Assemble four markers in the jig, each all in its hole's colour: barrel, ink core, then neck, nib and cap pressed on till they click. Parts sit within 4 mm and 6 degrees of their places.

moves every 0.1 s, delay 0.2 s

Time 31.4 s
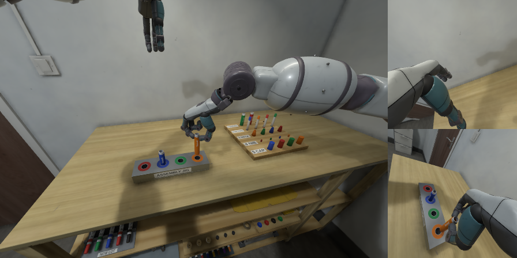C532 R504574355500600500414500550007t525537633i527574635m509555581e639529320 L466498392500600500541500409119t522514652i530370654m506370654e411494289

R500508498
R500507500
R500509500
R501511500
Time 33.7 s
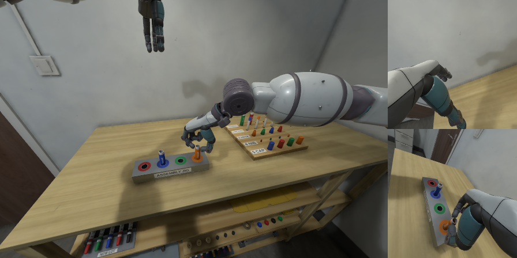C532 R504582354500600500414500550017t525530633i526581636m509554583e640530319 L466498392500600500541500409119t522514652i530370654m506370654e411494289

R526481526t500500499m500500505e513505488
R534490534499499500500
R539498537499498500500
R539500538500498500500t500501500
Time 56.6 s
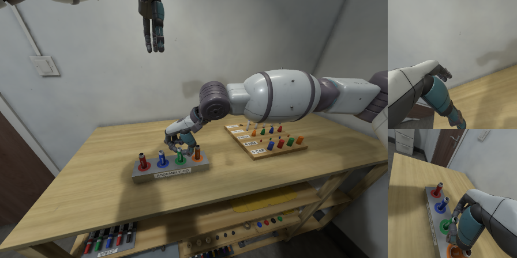C532 R487585350500600500413500550007t524537633i527574635m509555581e625526331 L466498392500600500541500409119t522514652i530370654m506370654e411494289

R500502500t500501500i500499500
Rt500499500i500501500
hold
Rt500499500i500501500
R500500500t500498500i500501500
R500494500t500496500i500503500
R500486500t500494500i499509500m500499504
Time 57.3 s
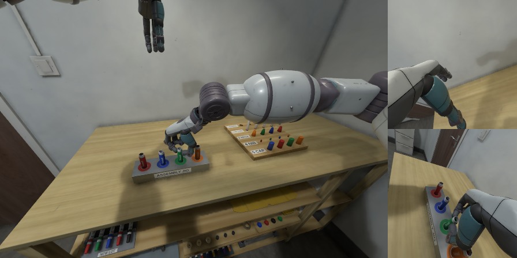C532 R487586350500600500413500550009t524535633i527575636m509555581e625526331 L466498392500600500541500409119t522514652i530370654m506370654e411494289

R502475501t500494500i499510500m500500507
R506467504t500498500m500500508
R519471511t500501500m500500507e515497488
R532480519e525507482
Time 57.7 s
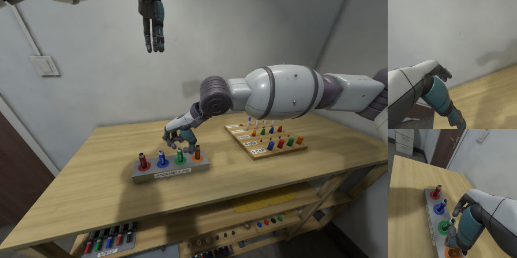C532 R488576351500600500413500550021t524528633i526585636m509554588e626522330 L466498392500600500541500409119t522514652i530370654m506370654e411494289

R542490525m499500503e531512477
R547496528e533514474
R548499528m500500501e530514474
R548500529e527514475
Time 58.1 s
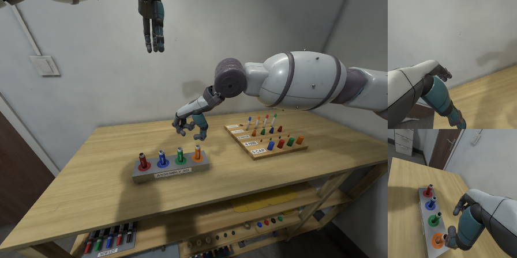C532 R502570359500600500413500550020t524530633i526586636m508554592e639527320 L466498392500600500541500409119t522514652i530370654m506370654e411494289

R548500529
R548500529
R548499528
R548499528
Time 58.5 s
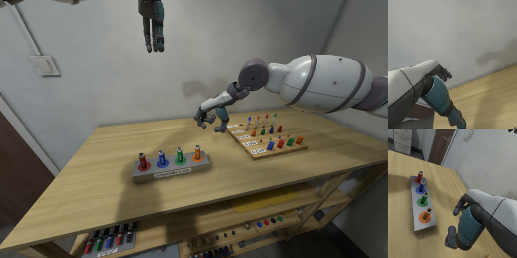C532 R523570372500600500413500550020t524530633i526586636m509554593e649532309 L466498392500600500541500409119t522514652i530370654m506370654e411494289

R548500528
R547500529
R547500529
R548500528
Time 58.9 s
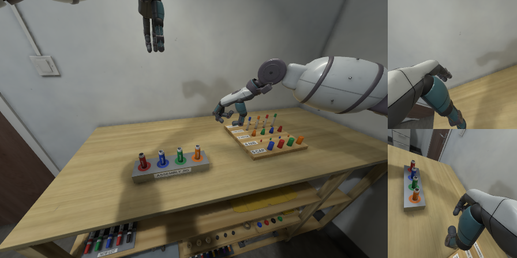C532 R544570384500600500413500550020t524530633i526586636m509554593e655535302 L466498392500600500541500409119t522514652i530370654m506370654e411494289

R548500528
R548499528
R548499529
R548499529
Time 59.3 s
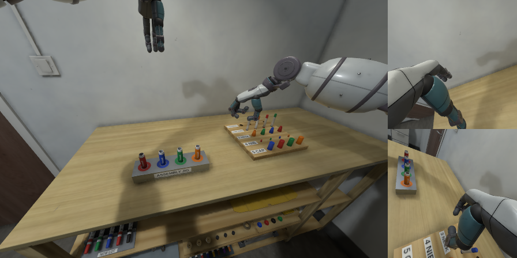C532 R565570396499600500413500550020t524530633i526586636m509554593e658537298 L466498392500600500541500409119t522514652i530370654m506370654e411494289

R548500529
R547500528e497502505 Le500500500
R547499528
R549500529500501499500
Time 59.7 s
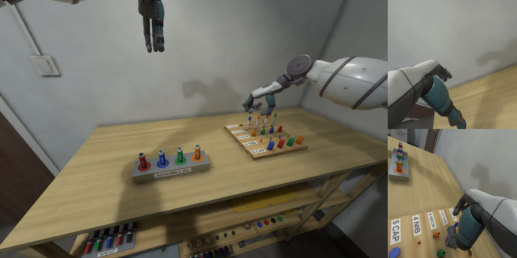C532 R586570408499600500413500550020t524530633i526586636m509554593e657537299 L466498392500600500541500409119t522514652i530370654m506370654e411494289

R549499529
R548500529
R545502527
R540504524
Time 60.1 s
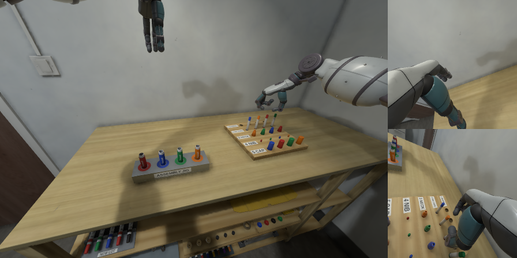C532 R607569420499600499414499550020t524530633i526586636m509554593e653535304 L466498392500600500541500409119t522514652i530370654m506370654e411494289

R528510517
R514514510
R505512504
R501507501
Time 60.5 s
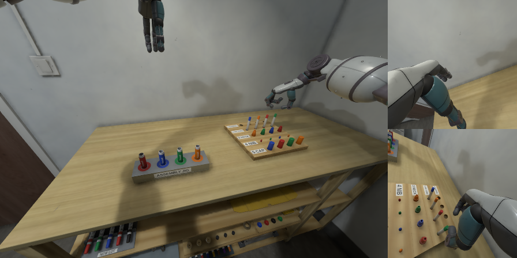C532 R622572429499600499414500550020t524530633i526586636m509554593e649534310 L466498392500600500541500409119t522514652i530370654m506370654e411494289

hold
hold
hold
hold
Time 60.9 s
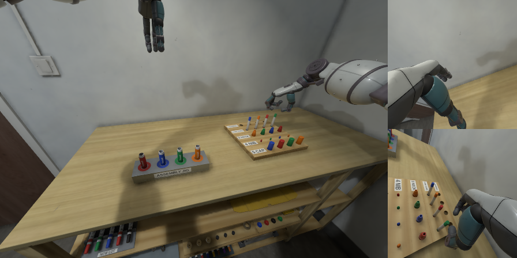C532 R623575429500600500414500550020t524530633i526586636m509554593e649534310 L466498392500600500541500409119t522514652i530370654m506370654e411494289

hold
R499502499t500503500i500496499
R499504498t500505500i500494500
R498508497
R498510497i500495500
R499511497i501495500
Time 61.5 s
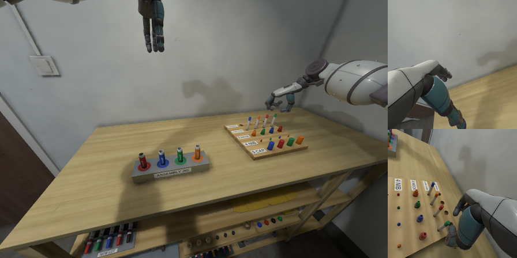C532 R622576429500600500414500550014t524533633i526582635m509554593e650534309 L466498392500600500541500409119t522514652i530370654m506370654e411494289

R500511498t500501500i501495500
R499509499t500503500i501495500
R499505500t500504500i500495500
R500502500t500504500i500495500
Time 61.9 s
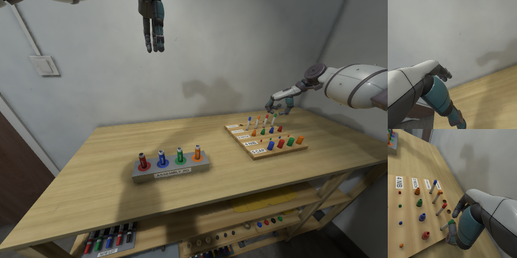C532 R622581428500600500414500550009t524536633i527576636m509554593e651536307 L466498392500600500541500409119t522514652i530370654m506370654e411494289

R500501500t500504500i500495500
R500501500t500504500i501495500
Rt500500499i500499499
Rt501502498i501498498m500500498
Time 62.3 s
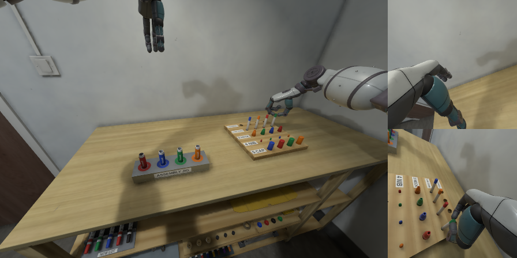C532 R622582428500600500414500550001t524540634i527570636m509554593e651536307 L466498392500600500541500409119t522514652i530370654m506370654e411494289

Ri501497498m500499496
Rt501504499i501496499
Rm500500496
Rm500500496
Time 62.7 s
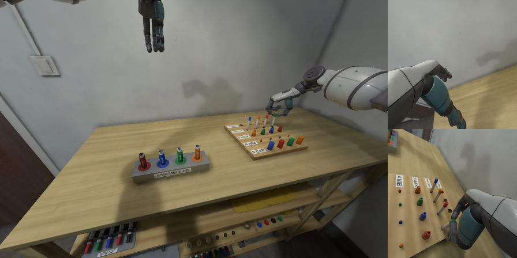C532 R622582428500600500414500550001t524540633i528569635m509553589e651536307 L466498392500600500541500409119t522514652i530370654m506370654e411494289

Rm500500496
R500499500m500500496
R500494500
R500487500m500501497
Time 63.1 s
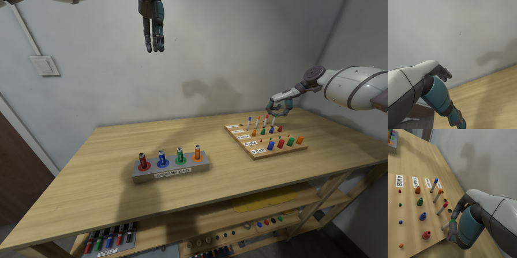C532 R622582428500600500414500550000t524540633i528569636m509554585e651536307 L466498392500600500541500409119t522514652i530370654m506370654e411494289

R498475500e499498502
R496464499
R490456495
R483452491
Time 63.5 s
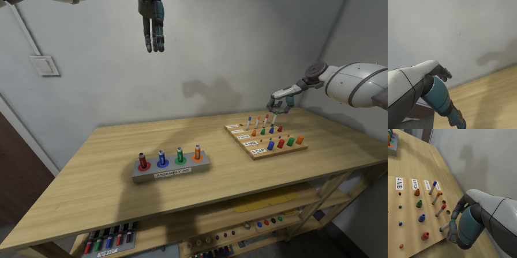C532 R621574428500600500414500550001t524540633i528569636m509555582e650534308 L466498392500600500541500409119t522514652i530370654m506370654e411494289

R475457486
R468463482
R463471478
R459477476
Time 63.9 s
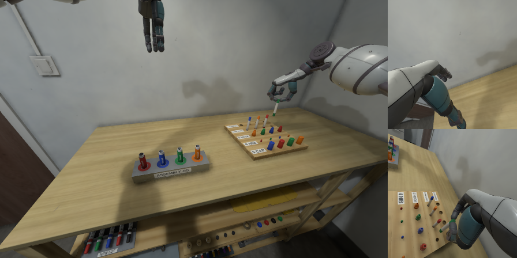C532 R613555423500600500414500551001t524540633i528569636m509555581e651531307 L466498392500600500541500409119t522514652i530370654m506370654e411494289

R456484475
R454489475
R454493474e503503497
R453495474e502504498
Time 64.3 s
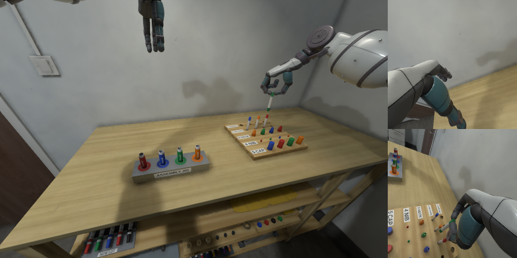C532 R595546413501600500414501551001t524540633i528569636m509555581e653530303 L466498392500600499541500409119t522514652i530370654m506370654e411494289

R453499474
R453500474
R453501473
R453501474
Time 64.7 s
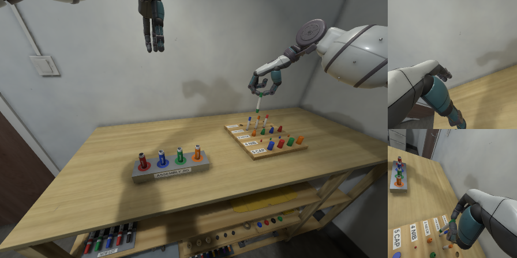C532 R572544400501600500414501551001t524540633i528569636m509555581e654531303 L466498392500600499541500409119t522514652i530370654m506370654e411494289

R453502474
R453502474
R453501473e493497509
R453501473e490496512
